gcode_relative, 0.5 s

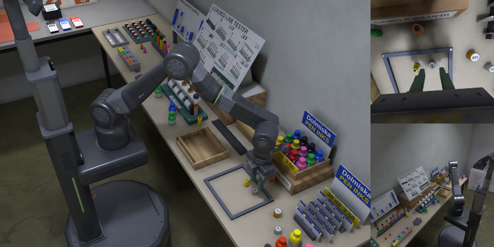R 439 -523 68, 0 0 -100, 0 -100 0, 33. Base. Camera -170 -1174 1088, 33 68 -65, 89 -45 -1

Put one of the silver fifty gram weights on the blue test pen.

G91 G1 X-0.1 Y0.3 Z-25.9
